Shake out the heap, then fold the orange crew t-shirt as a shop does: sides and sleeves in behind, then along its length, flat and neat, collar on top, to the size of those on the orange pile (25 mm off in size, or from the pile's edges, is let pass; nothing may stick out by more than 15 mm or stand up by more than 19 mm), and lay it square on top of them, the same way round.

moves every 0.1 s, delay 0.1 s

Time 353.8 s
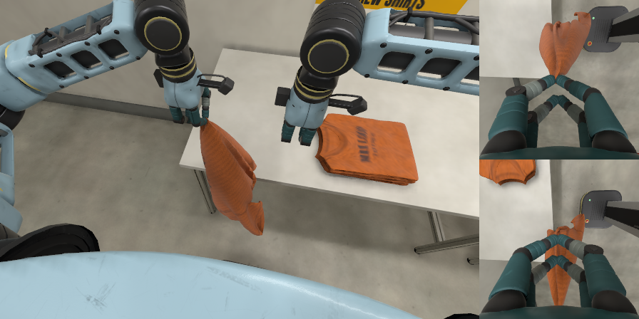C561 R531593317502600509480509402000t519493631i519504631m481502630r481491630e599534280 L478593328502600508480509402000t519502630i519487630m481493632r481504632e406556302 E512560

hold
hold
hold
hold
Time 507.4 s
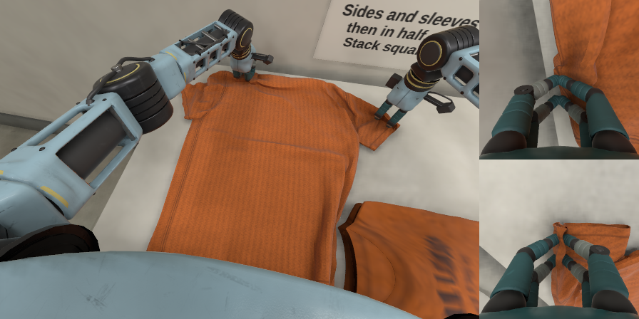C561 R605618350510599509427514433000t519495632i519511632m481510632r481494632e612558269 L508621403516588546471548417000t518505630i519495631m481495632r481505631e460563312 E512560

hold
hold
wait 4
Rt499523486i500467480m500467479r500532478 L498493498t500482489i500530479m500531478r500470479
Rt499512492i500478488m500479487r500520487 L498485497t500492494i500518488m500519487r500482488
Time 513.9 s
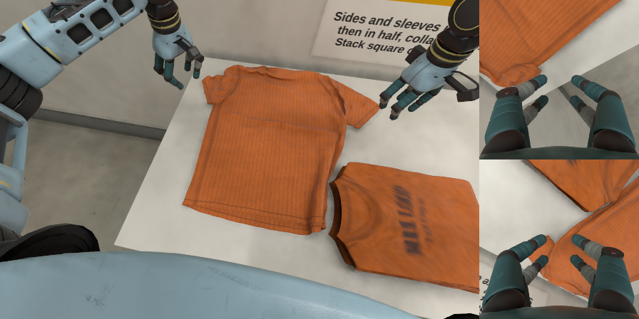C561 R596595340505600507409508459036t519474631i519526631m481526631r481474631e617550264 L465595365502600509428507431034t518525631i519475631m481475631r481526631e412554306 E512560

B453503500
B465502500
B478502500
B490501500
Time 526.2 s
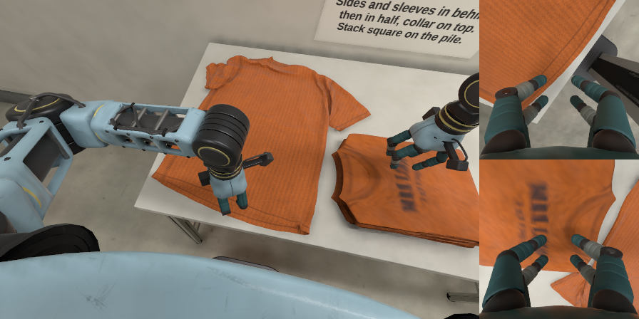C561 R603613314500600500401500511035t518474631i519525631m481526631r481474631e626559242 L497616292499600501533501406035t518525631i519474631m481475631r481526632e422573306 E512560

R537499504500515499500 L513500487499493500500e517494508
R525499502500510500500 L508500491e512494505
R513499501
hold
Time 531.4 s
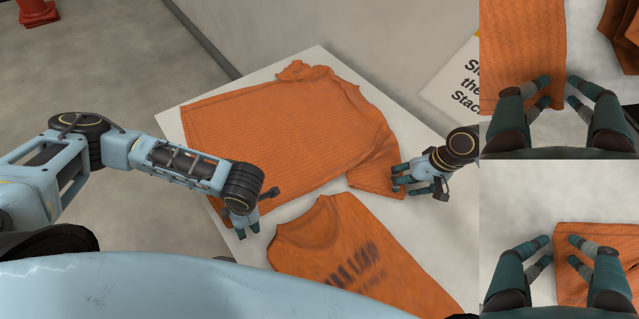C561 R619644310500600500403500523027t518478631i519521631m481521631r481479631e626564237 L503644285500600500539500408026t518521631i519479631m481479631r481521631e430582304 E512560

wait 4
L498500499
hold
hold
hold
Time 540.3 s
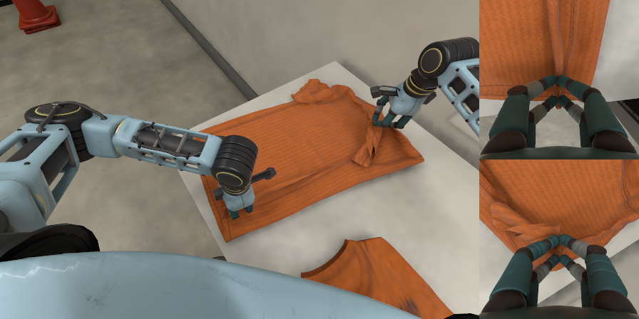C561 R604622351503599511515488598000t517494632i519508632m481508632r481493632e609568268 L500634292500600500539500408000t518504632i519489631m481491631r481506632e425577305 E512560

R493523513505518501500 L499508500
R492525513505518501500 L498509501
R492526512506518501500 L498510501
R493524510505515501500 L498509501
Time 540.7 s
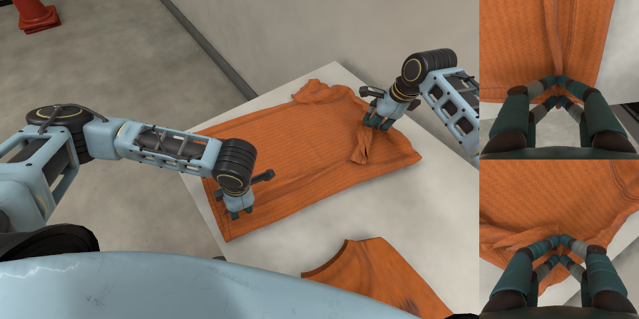C561 R602630355505599515535484592000t517494631i519508632m481508632r481493632e605571270 L500636292500600500539500408000t518504632i519489631m481491631r481506632e425578305 E512560

R494519508504512501500 L499507500
hold
R497505502
R499501500501501500500
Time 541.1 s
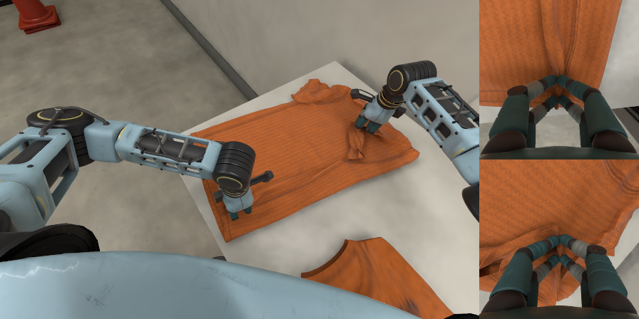C561 R600637359506598519549481585000t517494631i519508632m481508632r481493632e601574272 L500639293500600500539500408000t518504632i519489631m481491631r481506632e424579304 E512560

hold
hold
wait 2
R499501499 L499502499
R499504499t502518490i500472483m500472482r500527482 L499505499t500483489i500526485m500525485r500474483
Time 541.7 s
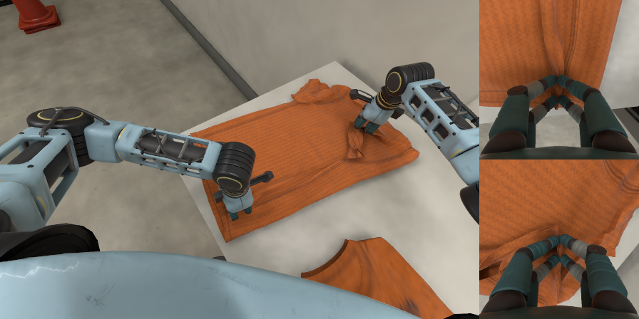C561 R600637359506598519550480584000t517494631i519508632m481508632r481493632e601574272 L500639293500600500539500408000t518504632i519489631m481491631r481506632e424579304 E512560

R499506499t501503496i500490493m500489493r500509493 L499506499t500498495i500511494m500509494r500492493
R499506499t501490499i500508499m500508498r500491498 L500505500t500512499i500495500m500493500r500510499
Rt501486500i500513500m500513499r500487499 L500503500t500515500i500490501m500489501r500514500
Rt502486501i500515501m500515500r500486500 Lt500516501i500487502m500486502r500515500
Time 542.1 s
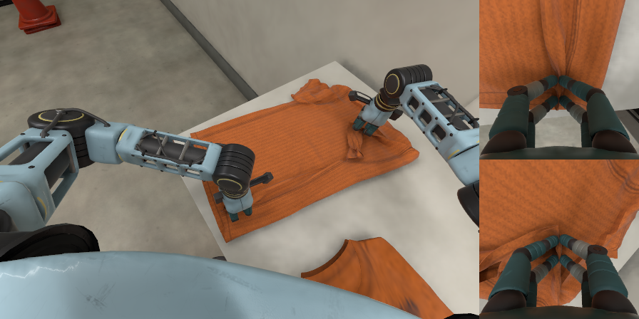C561 R600639359506598519550480584000t517492630i519508630m481508631r481491631e601575272 L500641293500600500539500408001t518507630i519491629m481491630r481508631e424579304 E512560

R501500501t501493501i500509501m500509501r500491501 L498500502t500508501i500492501m500491501r500509500
R502499503i500503500m500503500r500497500 L497500505t500502500i500497500m500497500r500503500
R503499506t500501500 L495500509
R504498507 L494500512
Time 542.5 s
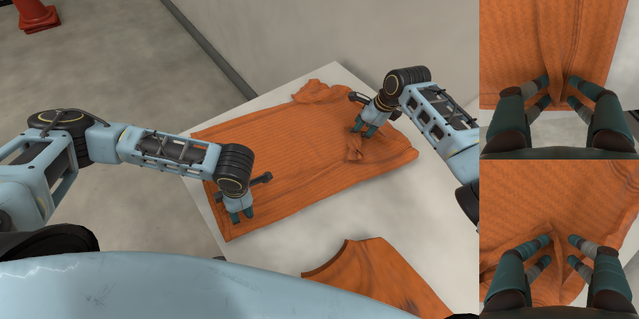C561 R601640360506598519550480584026t519479631i519521631m481521631r481479631e600575273 L499641294500600500539500408026t518521631i519479631m481479631r481521631e424579304 E512560

R505497508 L493498513
R505494508 L493494514
R505487507 L494488512
R504478506 L495481510
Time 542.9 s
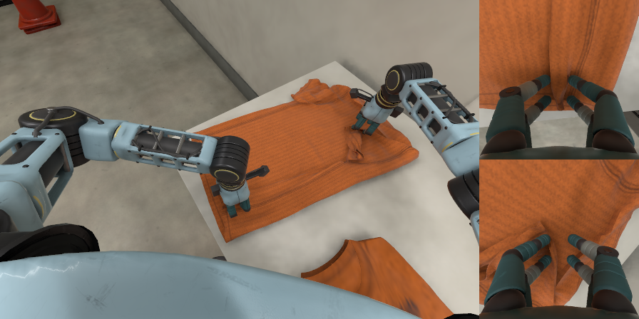C561 R602639362506598519550480584024t519480631i519521631m481520631r481480631e597573276 L498641298500600500539500408025t518521631i519480631m481480631r481520631e422578303 E512560

R502469503 L497471506e497485506
R501462501e508484501 L498464502
R499459497 L501460498
R497460495 L502461493
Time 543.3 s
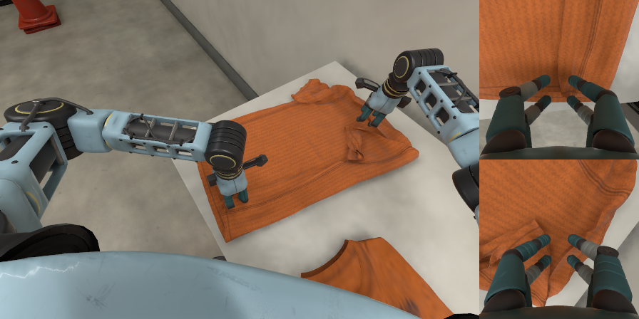C561 R603631364506598520550480584024t519480631i519521631m481520631r481480631e598570277 L496633301500600500539500408025t518521631i519480631m481480631r481520631e420574305 E512560

R496469492 L503469490
R496478493 L503479490
R497488494 L502489493
L501495496
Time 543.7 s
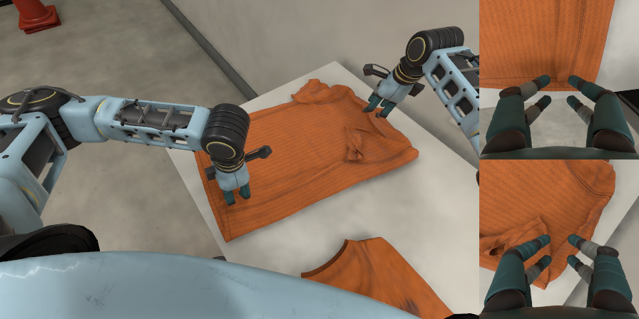C561 R603620363506598520550480584024t519480631i519521631m481520631r481480631e602566275 L497622298500600500539500408025t518521631i519480631m481480631r481520631e421570307 E512560

hold
hold
hold
hold
R500500494498499499500t500503500i500496500m500497500r500503500
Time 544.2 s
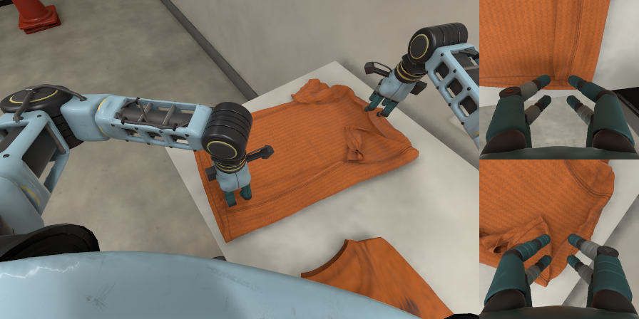C561 R602618362506598519550480584024t519480631i519521631m481520631r481480631e603566275 L498620298500600500539500408025t518521631i519480631m481480631r481520631e422570307 E512560

R500501488496498498500t500506498i500491497m500493498r500508498
R501503480493496497500t500502500i500497500m500497500r500503500
R502504474491495497500t500506498i500491497m500492497r500508497
R503505470489494496500t500499501i500502501m500502501r500498501
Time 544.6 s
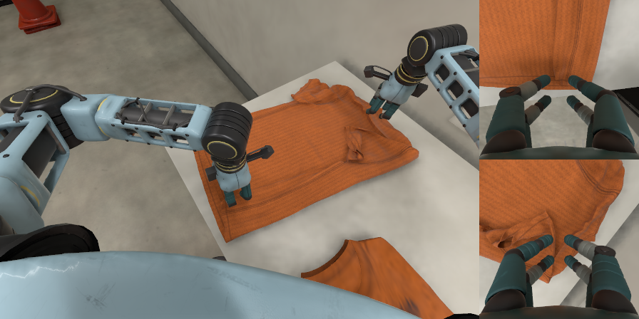C561 R603619358508599515547483587015t519484630i519515630m481516630r481484630e604566274 L498620298500600500539500408025t518521631i519480631m481480631r481520631e422570307 E512560

R502506469489493496500m500502501r500498501
R502507469488493496500
R501508469488493496500
R501509470488493496500
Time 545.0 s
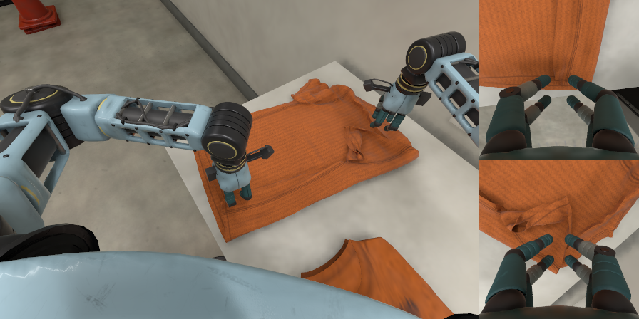C561 R604621348512599504539492592017t519483631i519516631m481517631r481484631e607567270 L498620298500600500539500408025t518521631i519480631m481480631r481520631e422570307 E512560

R501509470488493496500
R501509470489494497500
R501510469491495497500e509501489
R501510467
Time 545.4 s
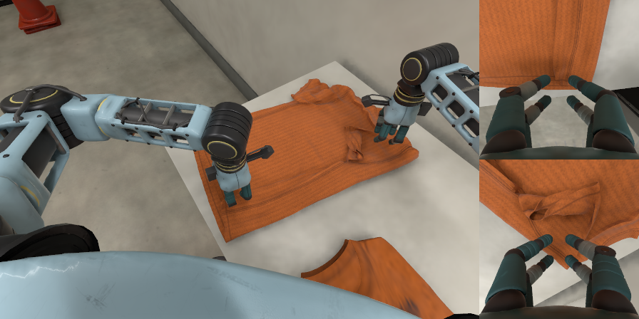C561 R605625338516598492532502595017t519483631i519517631m481517631r481483631e609568268 L498620298500600500539500408025t518521631i519480631m481480631r481520631e422570307 E512560

R502511466
R502512466
R501515470
R498519478
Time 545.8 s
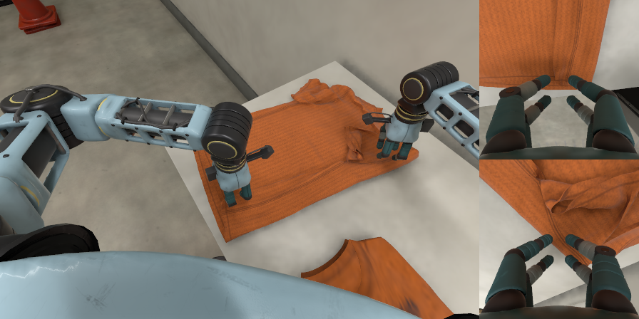C561 R605629328518598490530504595017t519483631i519517631m481517631r481483631e614569260 L498620298500600500539500408025t518521631i519480631m481480631r481520631e422570307 E512560

R495522486
R492523494
R488521501
R483514507
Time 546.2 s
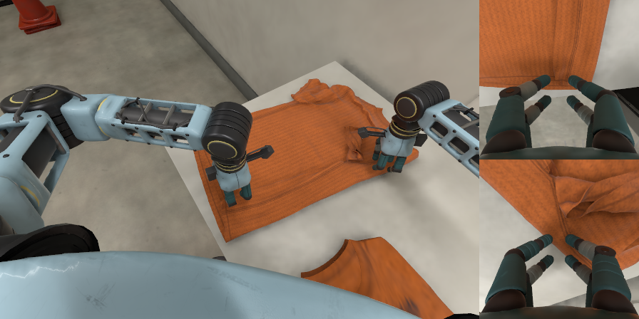C561 R604636323518598489530505595017t519483631i519517631m481517631r481483631e616572256 L498620298500600500539500408025t518521631i519480631m481480631r481520631e422570307 E512560

R477509511
R472504514
R470503516
R470502517
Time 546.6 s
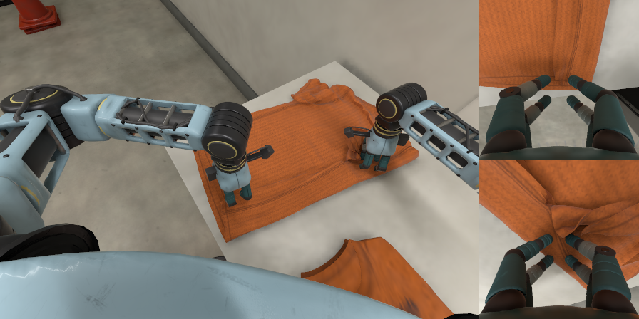C561 R596639327518598489531505595017t519483631i519517631m481517631r481483631e612574261 L498620298500600500539500408025t518521631i519480631m481480631r481520631e422570307 E512560

R471503516
R472503516
R472503515
R471501516
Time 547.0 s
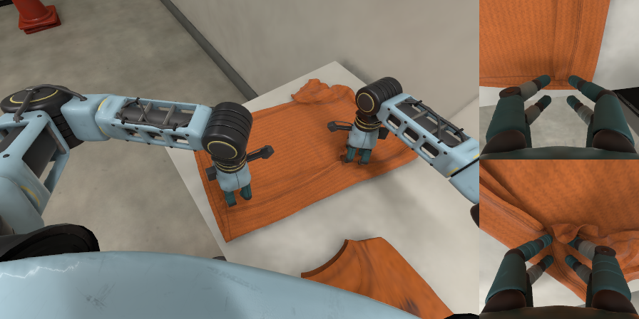C561 R587641333518598489531505595017t519483631i519517631m481517631r481483631e605576267 L498620298500600500539500408025t518521631i519480631m481480631r481520631e422570307 E512560

R470500516
R473499515
R479496512
R487488508e491492511
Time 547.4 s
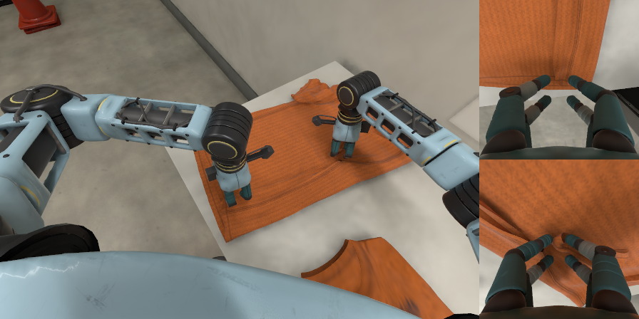C561 R578641338518598489531505595017t519483631i519517631m481517631r481483631e598577273 L498620298500600500539500408025t518521631i519480631m481480631r481520631e422570307 E512560

R493478505
R497473503
R499475501
R500483500
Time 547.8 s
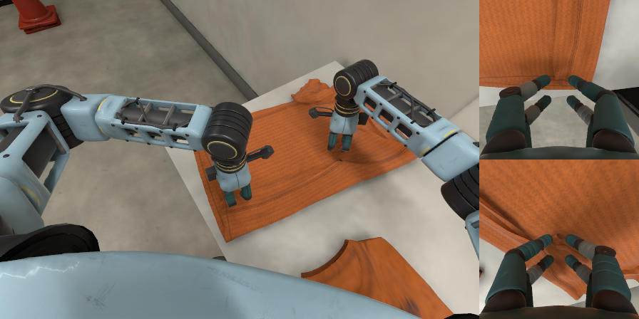C561 R575635340518598489530505595017t519483631i519517631m481517631r481483631e596574276 L498620298500600500539500408025t518521631i519480631m481480631r481520631e422570307 E512560

R500491499
hold
hold
hold
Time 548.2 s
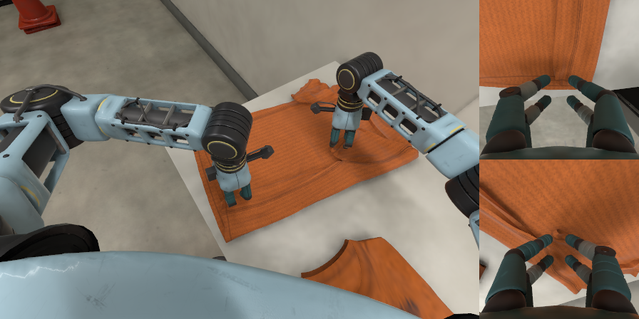C561 R576631341518598489530505595017t519483631i519517631m481517631r481483631e597573276 L498620298500600500539500408025t518521631i519480631m481480631r481520631e422570307 E512560

R508496498501498501500t500505500i500496500m500496500r500504500 L501500496t500495500i500504500m500505500r500495500
R517492498501495502500 L503501493
R531487497502490503500t500505500i500495500m500496500r500505500 L505502489t500495500i500504500m500505500r500495500
R541484496503487503500t500505500i500495500m500496500r500505500 L506503486t500495500i500504500m500505500r500495500
R548485495504485503500t500505500i500496500m500496500r500504500 L506504484t500495500i500504500m500505500r500495500
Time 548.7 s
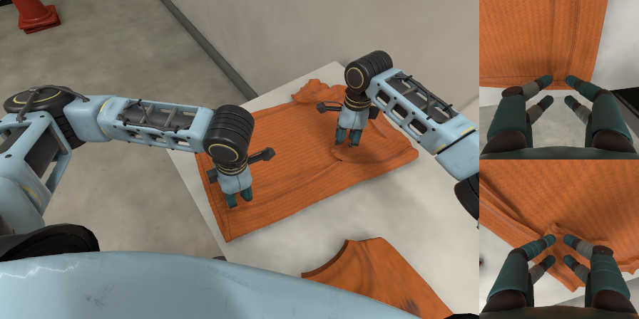C561 R580630340517598491526504597009t519488631i519513631m481514631r481487631e600572274 L499621296500600500539500408017t518516631i519483631m481484631r481516631e423571307 E512560

R550487494504484503500t500505500i500495500m500496500r500505500 L506506482t500495500i500504500m500505500r500495500
R550490493504484504500t500505500i500495500m500496500r500505500 L506507482t500495500i500504500m500505500r500495500
R550492492503484504500i500495500m500496500r500505500 L505508482t500495500i500504500m500505500r500495500
R549495492503484504500i500496500m500496500r500504500 L504508482t500495500i500504500m500505500r500495500
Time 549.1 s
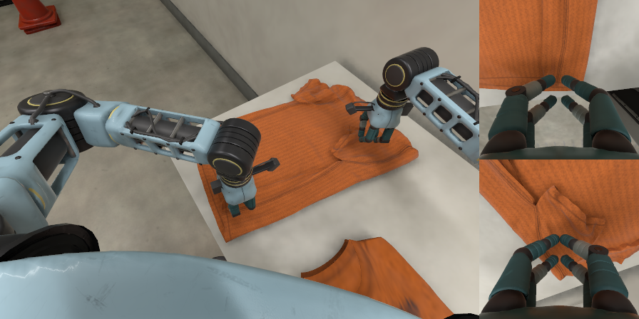C561 R596625339513599498508501600000t519494631i519508631m481509631r481492631e610569266 L501623291500600500539500408006t518510631i519487631m481489631r481511631e426573307 E512560

R549497492503483503500m500496500 L503509482t500496500i500504500m500505500r500495500
R548501491502482503500t500507497i500491496m500492497r500508497 L503510482i500504500
R548504490501481502500t500513493i500482490m500484491r500517490 L502512481i500505500
R548508489500481502500t500517490i500475485m500477486r500524485e509494488 L502513481i500501500r500497499
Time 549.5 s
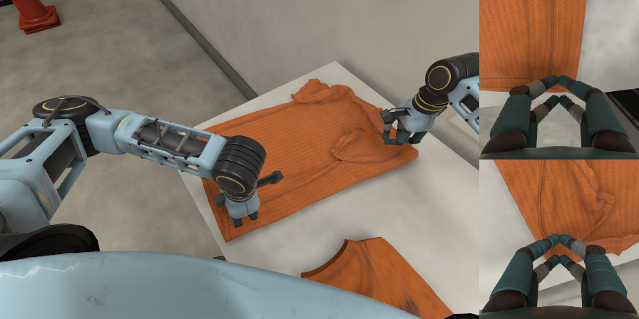C561 R612624337509600504489497599000t519494632i519507632m481507631r481494632e616567259 L502626285500600500539500408000t518505631i519491631m481493632r481507632e429576307 E512560

R546511489500481502500t500520487i500470479m500472481r500529480 L501514481t500493497i500509496m500511495r500489495
R540512490500483501500t500520488i500469479m500472481r500529480 L500513483t500486493i500519489m500521488r500479488
R531510492500487501500t500520488m500472481 L499511487t500480488i500528482m500530480r500470480
R518506495500492500500 L499507491t500480488i500529481m500531479r500469479
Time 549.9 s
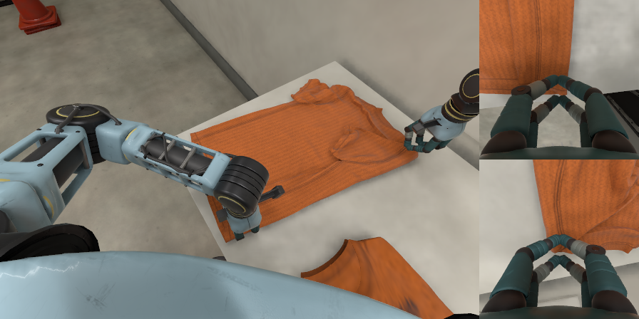C561 R628628334505600505468497595000t519496630i519506631m481506630r481496630e619566255 L503630279500600500539500408000t518504631i519493631m481494631r481506631e431579306 E512560

R508503497 Li500529481
L499501498
hold
hold
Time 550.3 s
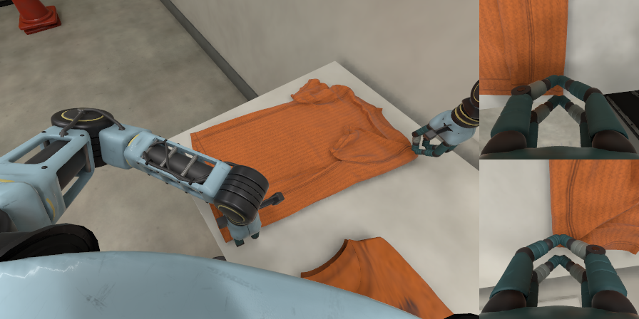C561 R633630333504600505461497592000t519496630i519506631m481506630r481496630e619566254 L503632277500600500539500408000t518503630i519493631m481495631r481505631e432580305 E512560

hold
hold
hold
R498498499
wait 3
R498516499 L499514499e499501499
R498532499 L499528499501501499500e498505497
